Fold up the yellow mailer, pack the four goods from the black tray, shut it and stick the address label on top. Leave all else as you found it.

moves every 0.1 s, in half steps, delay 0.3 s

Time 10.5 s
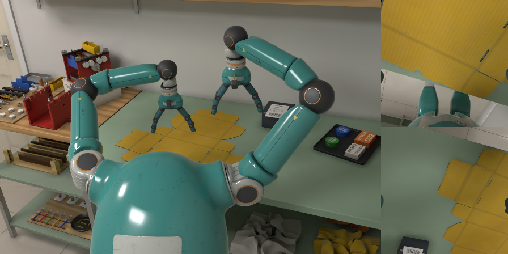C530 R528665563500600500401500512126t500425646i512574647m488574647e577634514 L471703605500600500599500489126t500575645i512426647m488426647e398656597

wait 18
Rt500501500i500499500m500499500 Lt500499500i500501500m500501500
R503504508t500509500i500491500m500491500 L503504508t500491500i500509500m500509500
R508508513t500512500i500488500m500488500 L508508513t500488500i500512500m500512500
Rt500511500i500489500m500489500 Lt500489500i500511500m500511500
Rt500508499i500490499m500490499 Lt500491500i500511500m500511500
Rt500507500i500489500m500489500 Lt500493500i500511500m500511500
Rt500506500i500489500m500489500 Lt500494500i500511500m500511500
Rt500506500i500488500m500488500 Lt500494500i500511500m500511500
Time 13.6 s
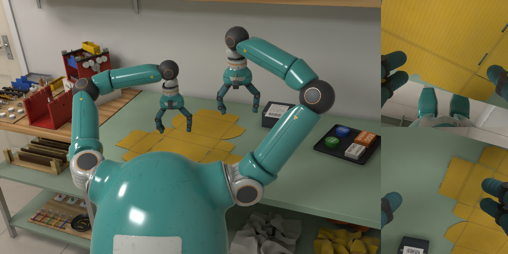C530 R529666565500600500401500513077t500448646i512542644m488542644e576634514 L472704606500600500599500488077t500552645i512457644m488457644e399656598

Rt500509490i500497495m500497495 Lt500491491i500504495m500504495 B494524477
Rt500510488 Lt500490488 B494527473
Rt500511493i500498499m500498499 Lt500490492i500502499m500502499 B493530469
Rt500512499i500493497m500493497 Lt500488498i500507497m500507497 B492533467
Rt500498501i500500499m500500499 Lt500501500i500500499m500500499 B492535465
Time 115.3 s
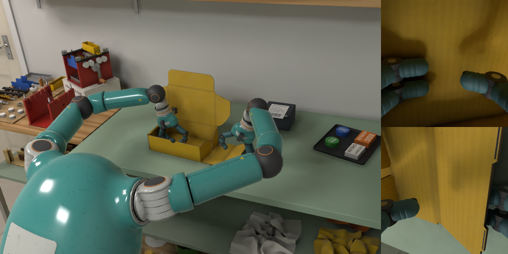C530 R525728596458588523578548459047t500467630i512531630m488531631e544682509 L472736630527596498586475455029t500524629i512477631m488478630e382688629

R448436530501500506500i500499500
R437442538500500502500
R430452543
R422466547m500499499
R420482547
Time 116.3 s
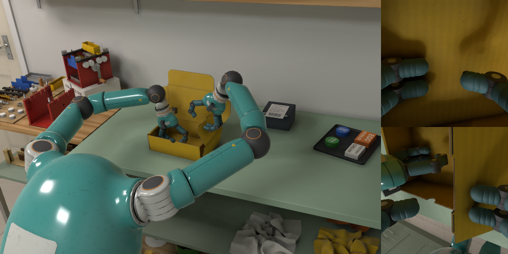C530 R493704614450582527572557461047t500467630i512531631m488531630e535674528 L472736630527596498586475455029t500524629i512477631m488477630e382688629

R491540507492500485500
R495540507491500483500i500501501m500500501
R502526502492500489500m500501501
R516496496500500500500i500503501
R534476485506500511500
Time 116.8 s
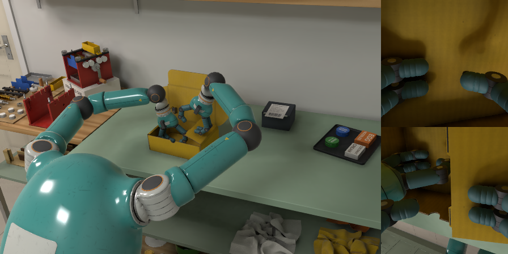C530 R487713617460589522579545458045t500467630i512529630m488530630e531673535 L472736630527596498586475455029t500524629i512477631m488477630e382688629

R557466473509502517500i500503501m500502501
R572470467508500515500i500503501
R582478465508500513500
R584488467507502509500e527504441
R586498470509506505500m500499500e524502444
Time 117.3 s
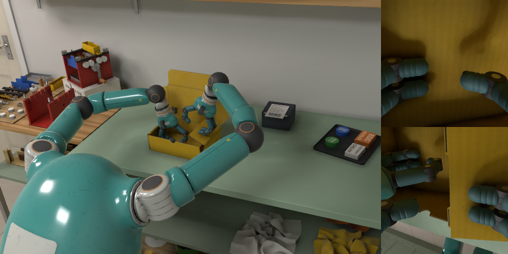C530 R496708612457587524576550459046t500467630i512530631m488531631e536673526 L472736630527596498586475455029t500524629i512477631m488477630e382688629

R589504476510506500500i500500499
R590508478510508498500i500499500
R580508481510508498500
R563508486508506499500i500499500
R543506491506504499500
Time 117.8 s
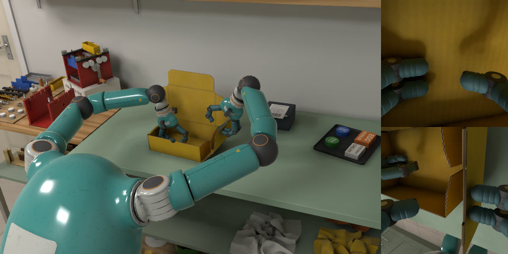C530 R518706604454582533573557461047t500467630i512532631m488531631e542675511 L472736630527596498586475455029t500524629i512477631m488477630e382688629

R520504499
hold
hold
hold
hold
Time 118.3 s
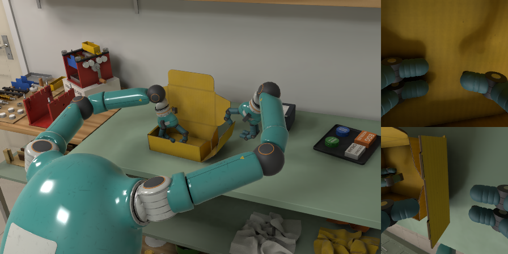C530 R530707601456580540571558461047t500467630i512531631m488531631e544677506 L472736630527596498586475455029t500524629i512477631m488477630e382688629

R506524497502502498500
R509548495505506495500
R511566492509508493500
R503570493511508492500
R479536509505506493500e501498484
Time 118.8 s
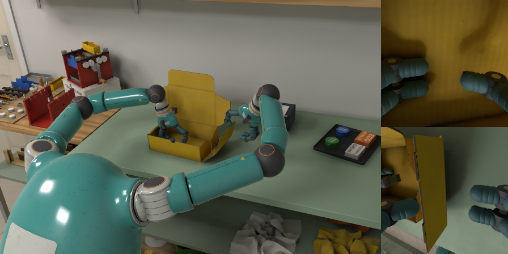C530 R531712600458581542572557461047t500467630i512531631m488531631e545678503 L472736630527596498586475455029t500524629i512477631m488477630e382688629

R453496525
R441474536t500501500
R441476536497500496500
R443484535497500494500
R441494536497500494500
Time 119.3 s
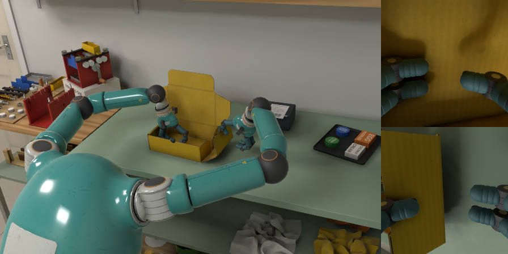C530 R523717603464580547573556461047t500467630i512531631m488531631e545678502 L472736630527596498586475455029t500524629i512477631m488477630e382688629

R441504536497500494500
R446510533497500492500
R463520524492500485500 Lm500482509
R480530515486500478500
R491530509486500472500
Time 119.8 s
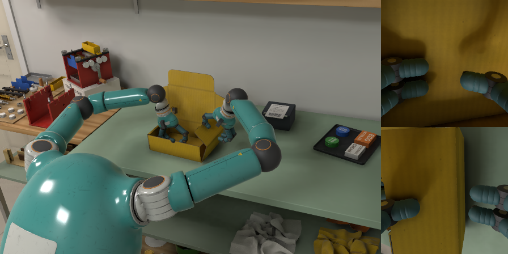C530 R507715612468583545576551459046t500468629i512531631m488531631e542676513 L472736630527596498586475455029t500524629i512477631m488477630e382688629

R495526507485502470500e476476542
R488524512487502468500
R481524519491502467500
R483534521502504471500
R491544518515506481500
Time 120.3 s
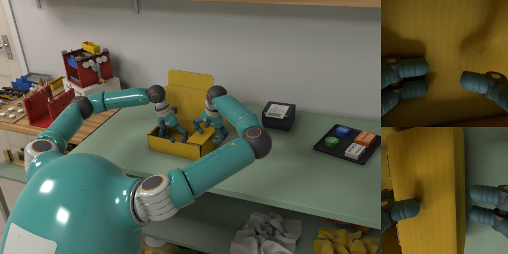C530 R504722614491593535585525454046t500468629i512531631m488531631e536672525 L472736630527596498586475455029t500524629i512477631m488477630e382688629

R500546512525506494500
R503538508527504502500
R501524506517502503500
hold
Rm500498499
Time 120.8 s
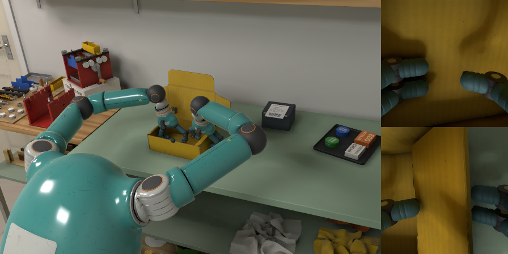C530 R502731617505588547586520453047t500468629i512531631m488532631e536674526 L472736630527596498586475455029t500524629i512477631m488477630e382688629

hold
Rt500505499i500497499m500496499
R503506504501500496500t500513496i500490497m500490498
R505508503501500492500t500520492i500484494m500484495
R505506503500500490500t500519491i500483493m500482494
R503504504502500490500t500514494i500484494m500483494
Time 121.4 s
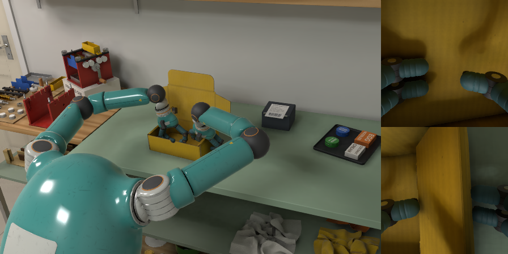C530 R502732618505587549586521453045t500469629i512531631m488533630e537675525 L472736630527596498586475455029t500524629i512477631m488477630e382688629

R501502506504500489500t500510497i500485495m500484495
R501502506504500489500i500486495
R499500506503500493500t500510497i500486495m500486496
R495500507502500498500t500511496i500486494m500485496
Rt500511495i500485493
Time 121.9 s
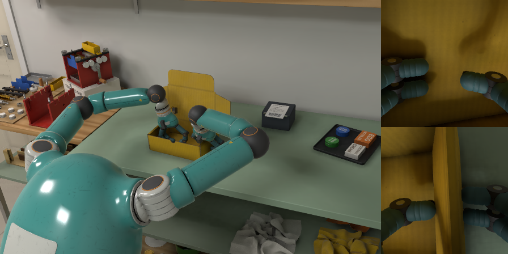C530 R504733617515585551587513453020t500485625i512520628m488522628e536674526 L472736630527596498586475455029t500524629i512477631m488477630e382688629

Rt500511495i500484493m500484495
R493500509t500511494i500484492m500484494
Lm500483509
R495502509501500496500
R501502506502500490500
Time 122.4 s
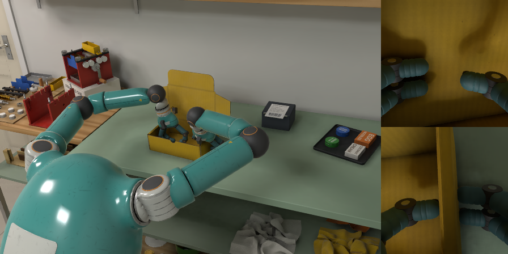C530 R505733617517584551587511453013t500488626i512518629m488519628e536674526 L472736630527596498586475455029t500524629i512477631m488477630e382688629

R503502506504500487500
R505502505504500487500t500512493i500484491m500485494 Lm500484509
R505502505504500487500t500513493m500486495
R507502505502500490500i500485492m500487496
R505500505501502494500t500513493i500485492m500487496
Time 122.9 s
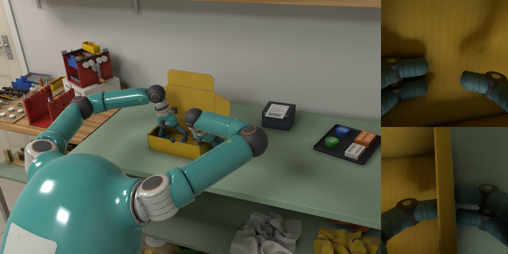C530 R505733617523582552588505453009t500489626i512514629m488516627e536674527 L472736630527596498586475455029t500524629i512477631m488477630e382688629

Lm500484509
Rt500514492i500485491m500487496
R503502508500500500500
Rt500515491i500484490m500487495
hold
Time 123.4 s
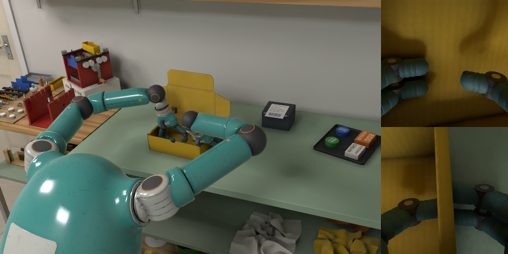C530 R506733616529580553588500453005t500491627i512512630m488513628e535674528 L472736630527596498586475455029t500524629i512477631m488477630e382688629

hold
R505508507504500499500t500511494i500487492m500490497
R507514507506500497500t500509496i500489493m500492498e502500498
R507520507506502497500t500507496m500493498
R507526507t500506497i500490493m500494498 Lm500485509
R507532505t500507496i500493496
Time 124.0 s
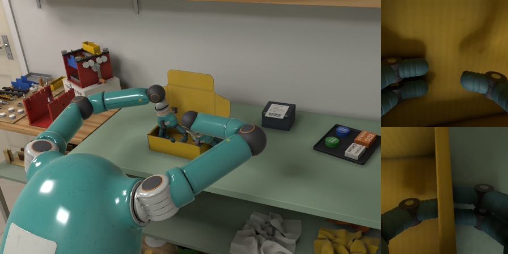C530 R506733617529579554588500453004t500491627i512512630m488513629e535674528 L472736630527596498586475455029t500524629i512477631m488477630e382688629

R507536505500500500500t500506497i500493497
R507538505i500494497 L500532498498500498500
R507540505
R507540505t500505498m500495499
R507540505i500494498
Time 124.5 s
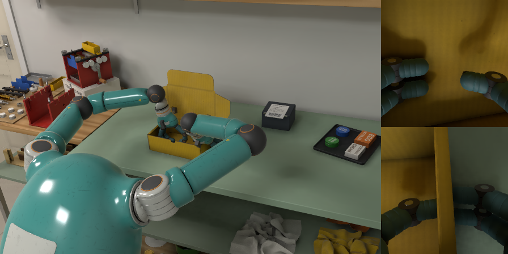C530 R506734617529578555588500453005t500491627i512512629m488513629e535674528 L472736630527596498586475455029t500524629i512477631m488477630e382688629

hold
hold
hold
Rt500503499i500496499m500497499 L499510496
Rt500501500i500499500m500499500 L499486492
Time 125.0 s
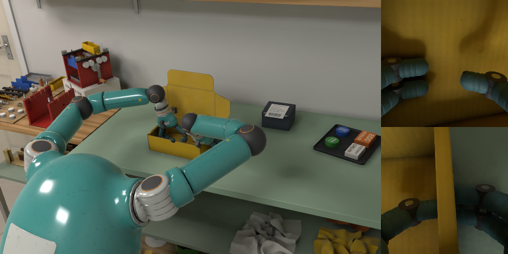C530 R506734617529578555588500453005t500491627i512513629m488513629e535674528 L472736630527596498585475454029t500524629i512477631m488477630e382688629

Rt500499500i500501500m500501500 L497456492500498498500
R507532505502500498500t500497500i500502500m500502500 L493426495503498495500m500491503
R507514503498500500500t500496500i500503500m500503500 L484410499507498493500m500507495
R508492501492500503500t500491501i500506500m500506500 L472410502511498492500m500513493
R504464501489500508500t500484502i500515500m500515500 L459414508515498494500m500512493
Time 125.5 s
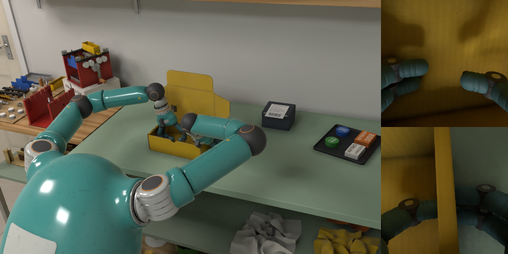C530 R506735617529579554588500453007t500490627i512514630m488515630e535674529 L471729628527596498586475455036t500524629i512477631m488464639e381683628

R498442498486500514500t500482502i500514501m500514501 L447422512515496494500m500507496
R495440493483498521500i500511501 L433442523516496496500m500503498
R495446495482498525500t500492501 L423462536514498498500
R495452497480498527500 L416480545510498500500e416486493
R490454498480496529500 L414490548510498502500
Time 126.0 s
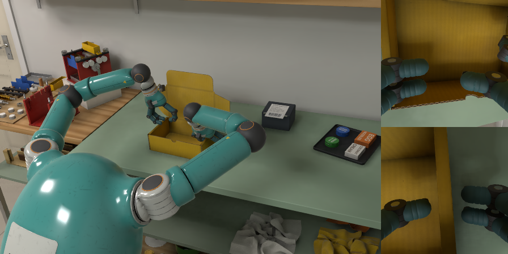C530 R506727616522587544588502453038t500473629i512528630m488528630e534669528 L461706630534594510585474454030t500524629i512477631m488476631e368673628

R479464497483496531500e490490512 L414492546510498502500
R469476499485494531500 L418494543510498502500
R462486502487494530500 L431494537508498501500
R460494504488494530500 L450496528506500501500
R472514502491496522500 L472498516
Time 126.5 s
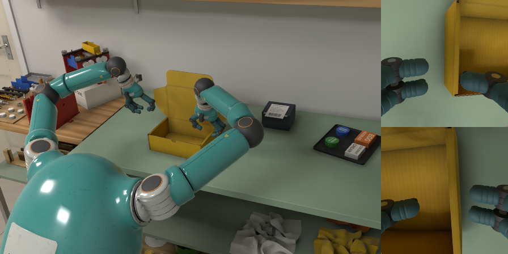C530 R502715615496596529587518453046t500468629i512531631m488531630e532667530 L438701642533592521586480453029t500524629i512477631m488477631e346671625

R488532500496498511500
R496538501499500504500
R498532500
R498530500m500502502
Rm500504503
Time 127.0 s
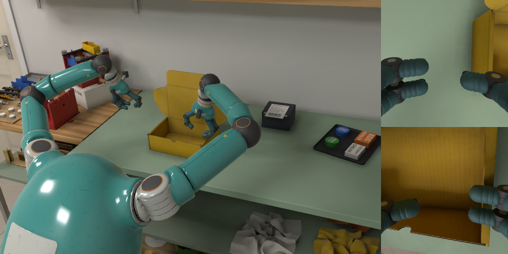C530 R495717615477595521584530455045t500468629i512531631m488529629e531671533 L428700647533591525586482453029t500524629i512477631m488477631e340672623

Ri500503502m500505504
Rm500505505
Ri500504503m500506506
Rm500507506
Ri500504503m500507506 L503502504
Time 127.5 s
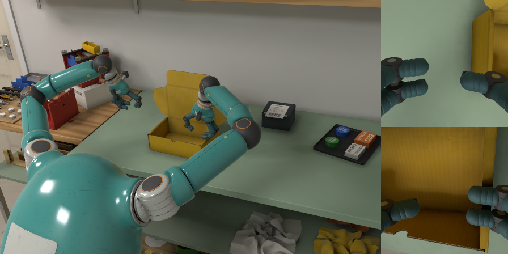C530 R495718615478595521584529455044t500468629i512529629m488528627e531671533 L428700647533591525586482453029t500524629i512477631m488477631e340672623

Ri500504503m500507506
Rm500507506
Rm500508506
R500528500i500504502m500508506
hold
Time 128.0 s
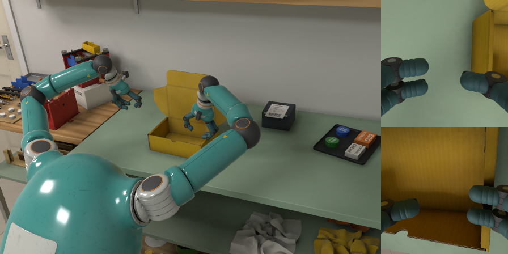C530 R495718615479595521584529455045t500468629i512530630m488529629e531671533 L428700647533591525586482453029t500524629i512477631m488477631e340672623

R502518500m500508506 L501498504492494499500
R504498497m500509506 L501490506479488495500
R515474490502502502500 L503482506466482489500
R535448478508502497500i500500499 L503478506457476486500
R555440461514504488500i500498498m500499498 L501476504453474487500
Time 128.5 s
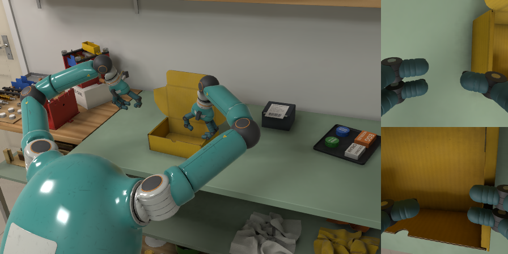C530 R495717615478596520584529455047t500468629i512532632m488530631e531671533 L428700648532592522588479456029t500524629i512477631m488477631e341672624

R575452446517506481500i500497498m500495496e533472416 L499476504451474487500
R585466438519508477500i500498499m500494496e534476404 L499478506451474487500
R587472438517508477500m500496497 L499478506451472487500
R575476446515506479500 L501478508451472487500
R555482461512504484500 L500476510453472487500
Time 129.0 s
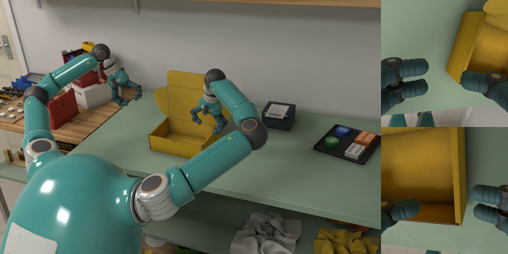C530 R508706606489595530585525454048t500468630i512532631m488534633e538664516 L429693648542590492590457490029t500524629i512477631m488477631e343673625

R533490477506502489500 L500476514455468487500
R513496490 L501474520456466489500
L502472524458464490500
L502470526459462494500
L502468528459460494500
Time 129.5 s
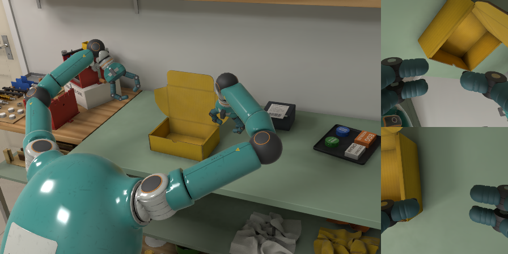C530 R524700595505591541587517453047t500468629i512531631m488531631e541664501 L429686651559575470580452535029t500524629i512477631m488477631e344675625

L502468528461460494500
L502468528461460494500
L502468528461460494500e485490492
L502470526463464494500e485490492
L501474522469468495500e487498496
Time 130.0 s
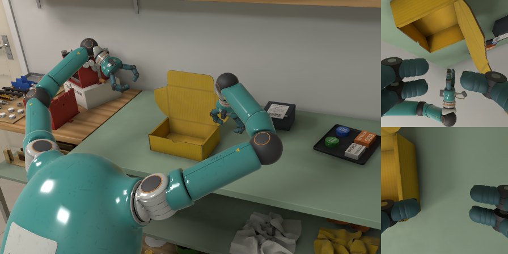C530 R524700595505591541587517453047t500468629i512531631m488531631e541664502 L430677658575558469556469577029t500524629i512477631m488477631e343675625

L502482516477478497500
L501492506490490498500
L502498500
hold
hold
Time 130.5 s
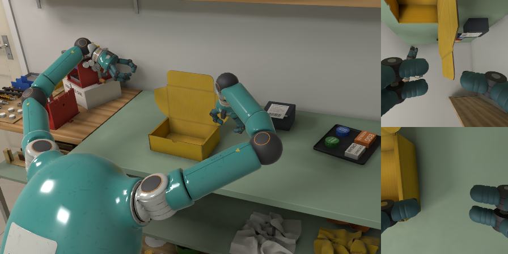C530 R524700595505591541587517453047t500468629i512531631m488531631e541664502 L431670664585547476531492595029t500524629i512477631m488477631e340674624

hold
hold
L498500498
R500500498
hold
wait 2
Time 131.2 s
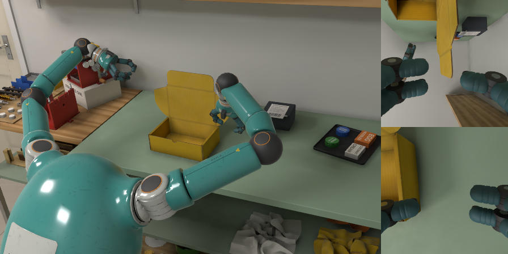C530 R524700595504591540587517453047t500468629i512531631m488531631e541664502 L431670664585546476531491595029t500524629i512477631m488477631e339674624

Lt500502503i500498502m500498502
Lt500512510i500487510m500488510
Lt500529517i500469517m500469517
Lt500542514i500460514m500461514
Lt500539507i500465507m500465507
hold
Lt500512498i500487498m500488498
